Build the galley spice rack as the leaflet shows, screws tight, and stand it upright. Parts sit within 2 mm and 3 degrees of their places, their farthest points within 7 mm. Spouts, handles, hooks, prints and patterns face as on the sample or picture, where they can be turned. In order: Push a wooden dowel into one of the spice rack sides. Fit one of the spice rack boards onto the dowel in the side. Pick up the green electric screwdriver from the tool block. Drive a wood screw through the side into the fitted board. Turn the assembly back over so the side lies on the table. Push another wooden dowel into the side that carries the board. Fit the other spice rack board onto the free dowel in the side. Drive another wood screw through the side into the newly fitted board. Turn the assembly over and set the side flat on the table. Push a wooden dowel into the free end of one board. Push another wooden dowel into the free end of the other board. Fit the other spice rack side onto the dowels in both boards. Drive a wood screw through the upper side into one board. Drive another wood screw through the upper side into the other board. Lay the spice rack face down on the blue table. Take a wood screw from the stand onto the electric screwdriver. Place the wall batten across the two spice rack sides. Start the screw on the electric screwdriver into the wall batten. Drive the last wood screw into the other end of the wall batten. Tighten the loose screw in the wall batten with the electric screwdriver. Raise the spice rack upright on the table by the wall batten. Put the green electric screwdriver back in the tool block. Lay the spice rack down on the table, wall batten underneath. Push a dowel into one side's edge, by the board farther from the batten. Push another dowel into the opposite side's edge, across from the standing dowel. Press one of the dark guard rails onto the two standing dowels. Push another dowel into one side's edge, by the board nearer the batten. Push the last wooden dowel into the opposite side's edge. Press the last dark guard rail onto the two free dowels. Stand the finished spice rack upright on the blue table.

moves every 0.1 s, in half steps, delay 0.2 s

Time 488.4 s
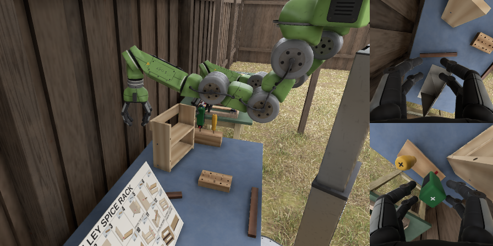C525 R533637595496600502412497452060t519462646i518538647m482538646r482462647e599581551 L459605479498600502600502507035t518525646i518474646m482475647r482525647e533560456

R582444570496528496500
R592462579498526498500
R598470581500524498500
R598472579502524498500
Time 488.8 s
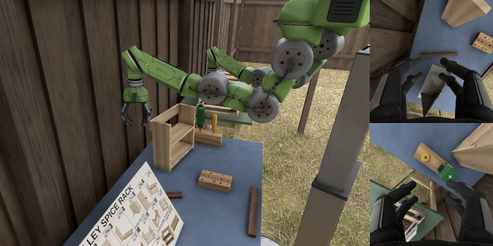C525 R543623605497600500406497465060t519462646i518538647m482538646r482462647e603576556 L459605479498600502600502507035t518525646i518474646m482475647r482525647e533560456

R598472575502522500500
R598474573504522500500
R598472569504522500500
R593474565504520500500
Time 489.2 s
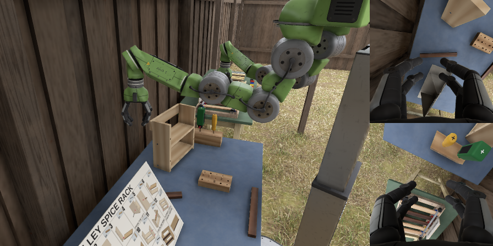C525 R566616623497600501401497483060t519462646i518538647m482538646r482462647e612575563 L459605479498600502600502507035t518525646i518474646m482475647r482525647e533560456

R587476558504518502500
R578476548502516500500e530480524
R565476535502514500500e526478520
R552478526502512500500
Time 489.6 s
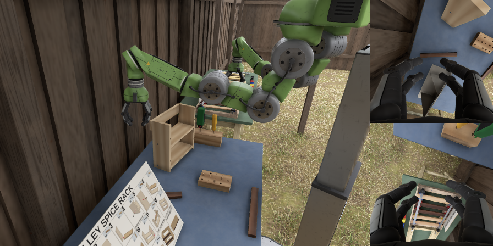C525 R582612636497600504400497496060t519462646i518538647m482538646r482462647e620573569 L459605479498600502600502507035t518525646i518474646m482475647r482525647e533560456

R539484517500510500500
R529488510500506500500
R516494503
hold
